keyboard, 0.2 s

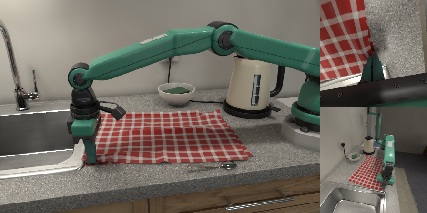R -181 381 567, 0 100 0, 5 0 -100, 2. Camera 400, 0 38 92, 100 1 0

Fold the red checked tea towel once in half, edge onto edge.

> d1 r1 s4 e1 z16
